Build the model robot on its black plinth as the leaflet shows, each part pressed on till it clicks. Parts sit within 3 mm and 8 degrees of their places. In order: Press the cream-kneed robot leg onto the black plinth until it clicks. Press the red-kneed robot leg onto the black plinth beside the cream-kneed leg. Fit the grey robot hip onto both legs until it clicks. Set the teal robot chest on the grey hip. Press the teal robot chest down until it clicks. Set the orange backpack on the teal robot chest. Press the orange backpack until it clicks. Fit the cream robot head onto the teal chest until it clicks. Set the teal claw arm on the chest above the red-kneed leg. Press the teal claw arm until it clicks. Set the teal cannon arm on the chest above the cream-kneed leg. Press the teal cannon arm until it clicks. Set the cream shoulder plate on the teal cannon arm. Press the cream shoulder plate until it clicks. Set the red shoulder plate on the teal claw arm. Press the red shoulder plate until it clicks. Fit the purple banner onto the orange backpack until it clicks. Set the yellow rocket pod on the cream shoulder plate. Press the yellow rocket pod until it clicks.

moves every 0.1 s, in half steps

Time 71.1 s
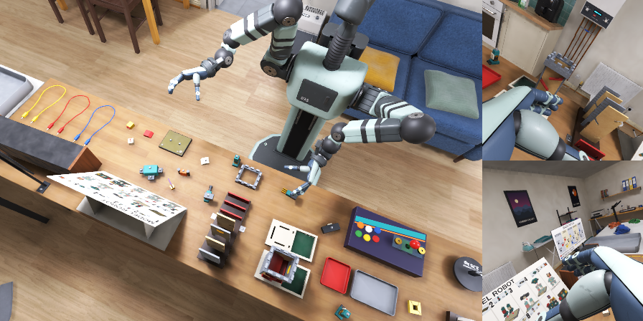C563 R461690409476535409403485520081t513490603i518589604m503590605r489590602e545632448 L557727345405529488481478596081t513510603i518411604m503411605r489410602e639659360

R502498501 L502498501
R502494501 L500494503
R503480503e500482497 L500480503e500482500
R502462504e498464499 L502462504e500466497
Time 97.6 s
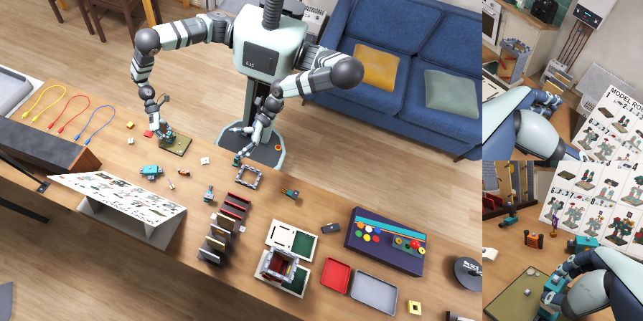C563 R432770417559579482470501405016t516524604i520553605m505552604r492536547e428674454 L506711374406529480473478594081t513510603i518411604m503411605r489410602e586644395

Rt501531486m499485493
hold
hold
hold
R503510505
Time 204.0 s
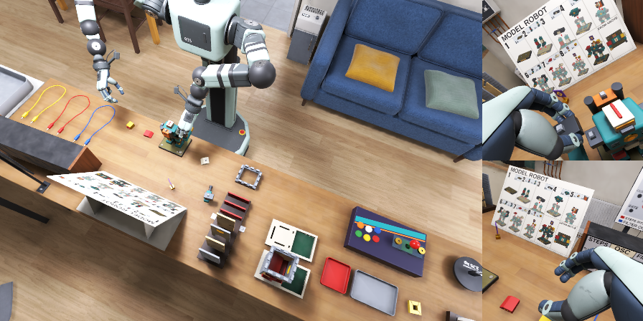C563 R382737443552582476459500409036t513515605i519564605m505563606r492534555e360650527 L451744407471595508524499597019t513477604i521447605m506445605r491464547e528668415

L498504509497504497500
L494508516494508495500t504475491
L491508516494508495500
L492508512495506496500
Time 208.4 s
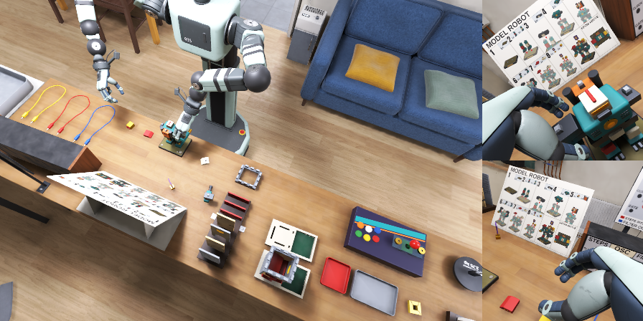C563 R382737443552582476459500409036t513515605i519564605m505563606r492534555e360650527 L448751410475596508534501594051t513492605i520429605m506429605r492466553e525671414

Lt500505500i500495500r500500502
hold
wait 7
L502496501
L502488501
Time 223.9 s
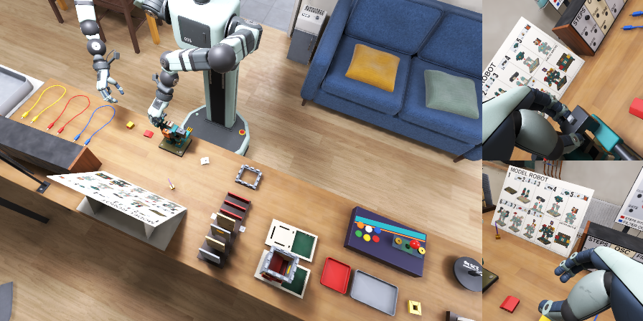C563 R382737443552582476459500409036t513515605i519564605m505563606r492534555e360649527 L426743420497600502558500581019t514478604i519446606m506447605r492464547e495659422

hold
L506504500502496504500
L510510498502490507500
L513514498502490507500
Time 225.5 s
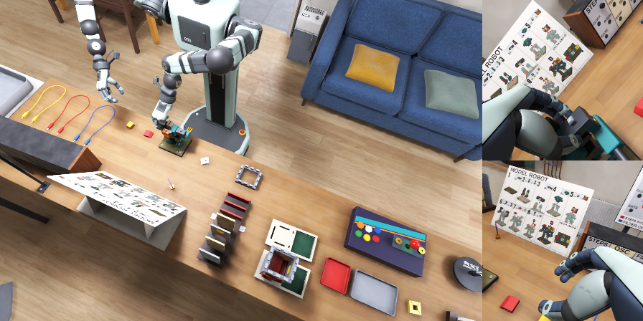C563 R381737443552582476459500409036t513515605i519564605m505563606r492534555e360649527 L428747419493600502547502588018t512478604i521447606m506447605r492464547e494661422

L503506500
L504508501
L503508503
L503510503
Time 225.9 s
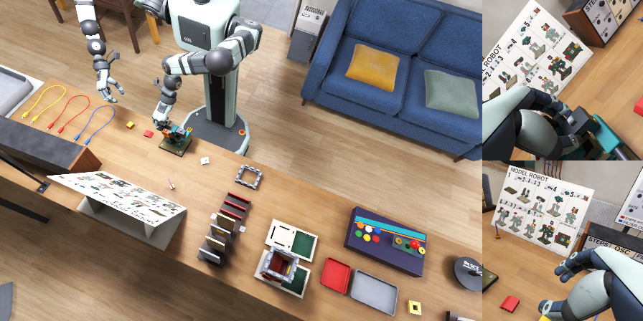C563 R382737443552582477459500409036t513515605i519564605m505563606r492534555e360649527 L429749419493600502547502588019t512478604i521447606m506447605r492464547e493662422

L503510503t505474491
L503506503
hold
hold
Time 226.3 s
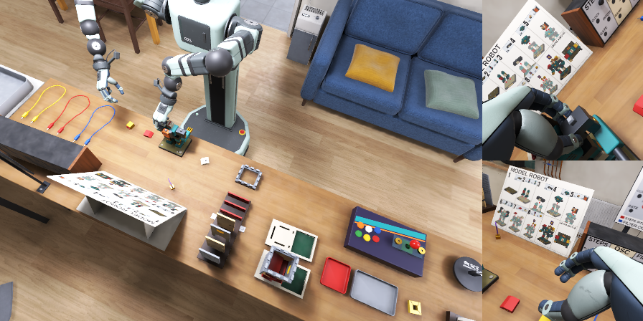C563 R382737443552582476459500409036t513515605i519564605m505563606r492534555e360649527 L428750419493600502547502588018t512478604i521447606m506447605r492464547e493663421

L502504501500496500500
L502502501500492500500
L503502503t506474491
hold
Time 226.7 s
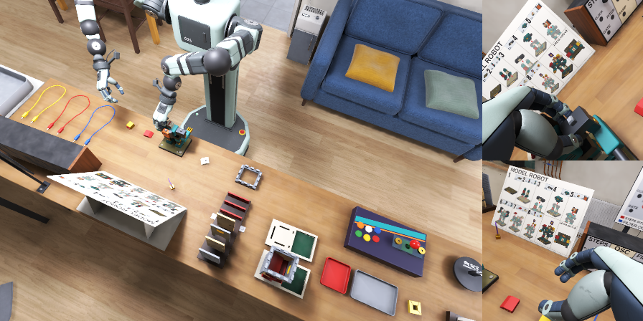C563 R382737443552582476459500409036t513515605i519564605m505563606r492534555e360650527 L428750419493600501544502590018t512478604i521447606m506447605r492464547e491663422

hold
L503498500
hold
L502500501
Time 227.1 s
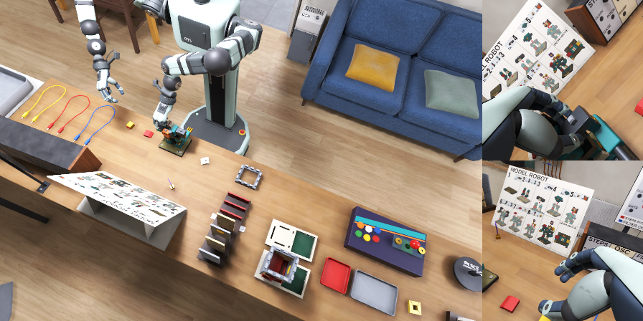C563 R382737443552582476459500409036t513515605i519564605m505563606r492534555e360650527 L429750419493600502544502590019t513478605i521447606m506447605r492464547e492663422

hold
L502498501
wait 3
Lt505475491
L503500503t502488497i498507498m499505498
L503504503t500501500i500499500m500500501
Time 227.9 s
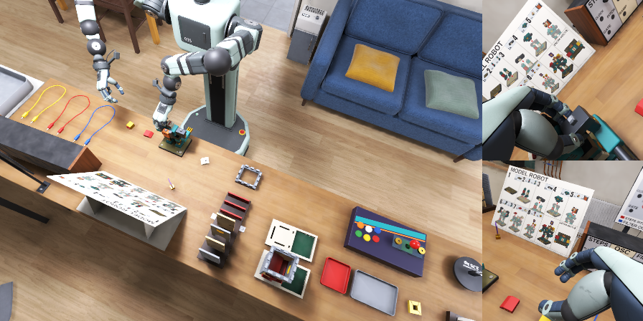C563 R382737443552582476459500409036t513515605i519564605m505563606r492534555e360649527 L428750419493600502544502590019t513478605i521446606m506447605r492464547e491663422

Lm500499500
hold
L503502503t501500500i500499500m500499499
Lt500501500i500499500m500499500
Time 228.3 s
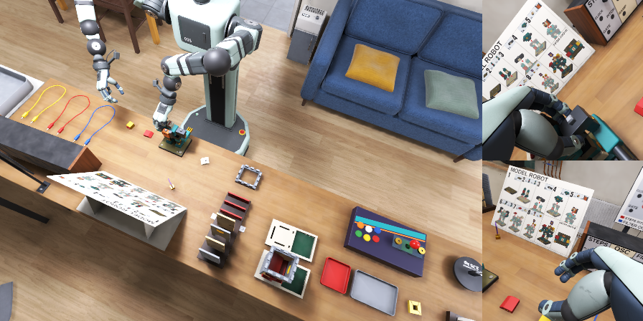C563 R382737443552582476459500409036t513515605i519564605m505563606r492534555e360650527 L428750419493600502544502590023t513480605i521444606m506445605r492464547e491663422

Lt500505500i500495500m500495500r500500501
Lt500507500i499490499m500490500r500501504
Lt500509500i499490499m500489500r500501504
Lt500509500i499490500m499489500r500501505
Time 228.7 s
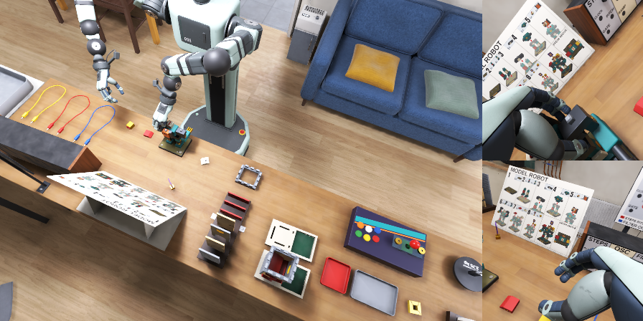C563 R382737443552582476459500409036t513515605i519564605m505563606r492534555e360649527 L428751419493600502544502590041t513488605i520434605m506435605r492465550e491663422

Lt499510500i500490500m499490500r500501505
Lt499510500i500490500m499490500r500500502
Li500493500m500492500r500500502
Lr500500503
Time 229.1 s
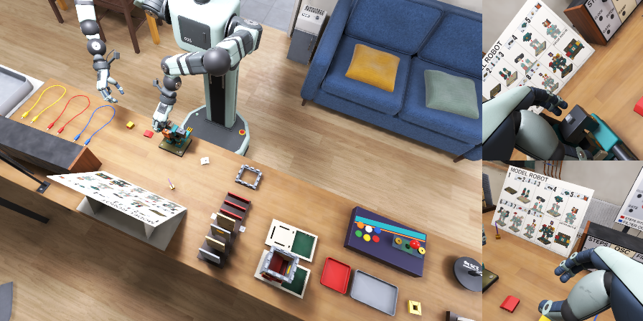C563 R382737443552582476459500409036t513515605i519564605m505563606r492534555e360649527 L429750419493600501544502590063t512498605i520423606m505423605r492466554e491663422

hold
Lr500500503
hold
Lr499499502
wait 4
L503494500r500499500
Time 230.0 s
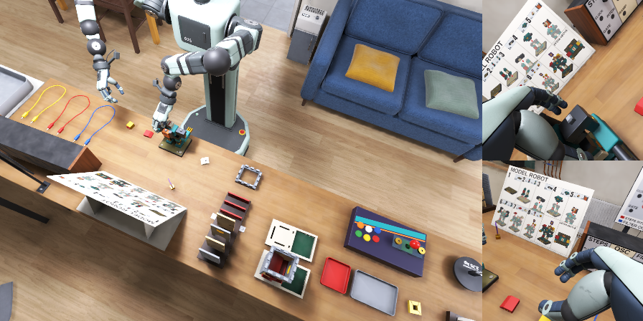C563 R382737443552582476459500409036t513515605i519564605m505563606r492534555e360650527 L429750419493600501543502590064t512499605i520423606m505422605r491466557e491663422

L503486500
L502476501
L502464501r500500499
L498466490
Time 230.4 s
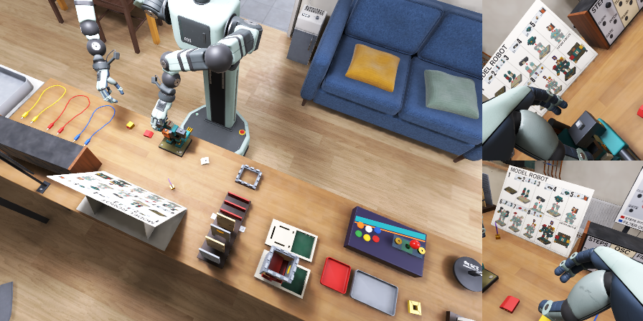C563 R382737443552582476459500409036t513515605i519564605m505563606r492534555e360649527 L428744419493600502544502590064t512499605i520423606m505422605r491466556e493660423

L491478474501500498500
L486492461
L486502459501500498500
L491510471501500498500
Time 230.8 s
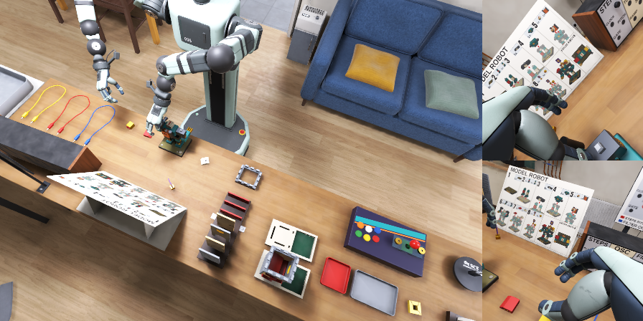C563 R382737443552582477459500409036t513515605i519564605m505563606r492534555e360650527 L425744411494600503543500590064t512499605i520423606m505422605r491466556e494660422

L498516490
L502512501
hold
hold
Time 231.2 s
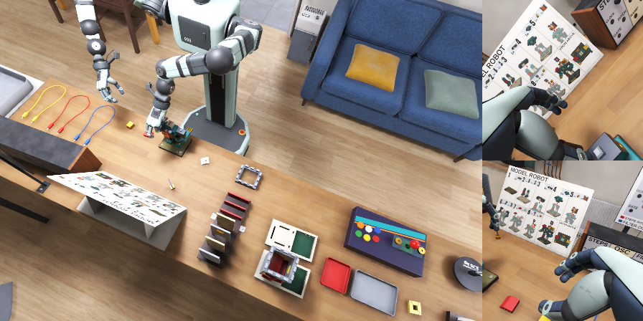C563 R382737443552582476459500409036t513515605i519564605m505563606r492534555e360649527 L425746410494600503544500590064t512499605i520423606m505422605r491466556e493661422

L503500500
hold
hold
L504500501502500501500
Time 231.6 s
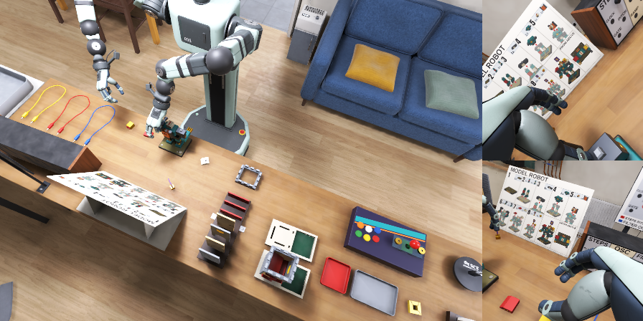C563 R382737443552582476459500409036t513515605i519564605m505563606r492534555e360649527 L425746410494600503544500590064t512499605i520423606m505422605r491466556e493661422

L504502501
L503504500
L503506500
L502508501
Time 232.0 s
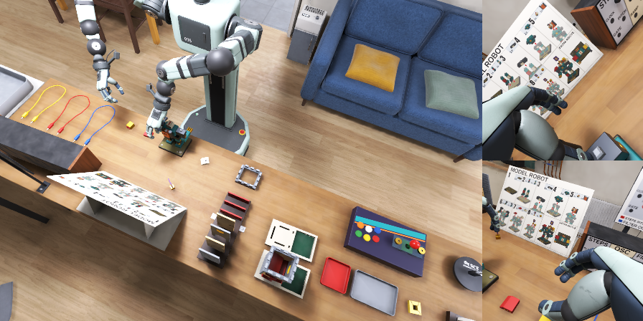C563 R382737443552582476459500409036t513515605i519564605m505563606r492534555e360649527 L425747410493600503543500590065t512500605i520423606m505422605r491466556e494662421

L503510503
L504498501t501499500
L504498501
hold
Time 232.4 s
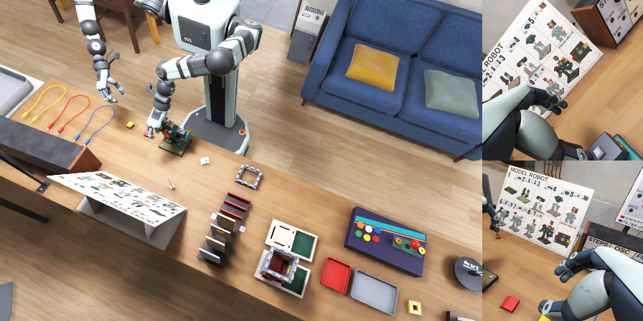C563 R382737443552582476459500409036t513515605i519564605m505563606r492534555e360650527 L425747409494600504544499590064t512499605i520423606m505422605r491466556e494662421

hold
hold
hold
L503504503
L503508503
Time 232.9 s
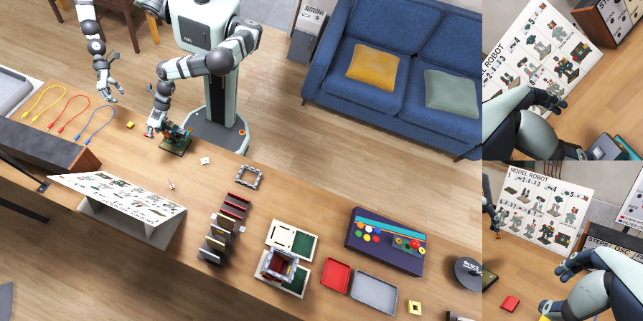C563 R382737443552582476459500409036t513515605i519564605m505563606r492534555e360649527 L425747410493600503544500590064t512499605i520423606m505422605r491466556e494662421

L504510501
L504514501t501500500
L504518501
L506522502
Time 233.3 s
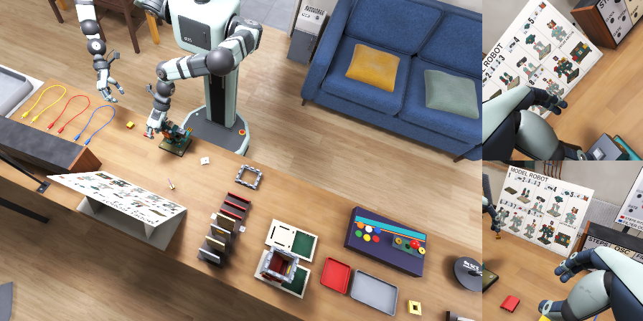C563 R382737443552582476459500409036t513515605i519564605m505563606r492534555e360650527 L424747409493600504543499590066t512500604i520423606m505422605r491466556e494662421

L506524502
L507528504t502498500
hold
L507526504t503497501
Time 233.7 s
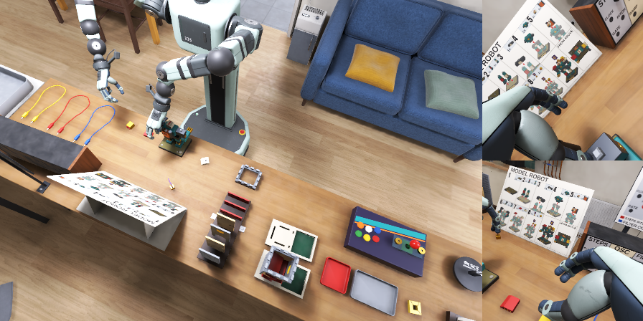C563 R382737443552582476459500409036t513515605i519564605m505563606r492534555e360650527 L424747410494600505543498590065t512500604i520423606m505422605r491466556e494663421

hold
Lt503497501
L507524504
L506510505
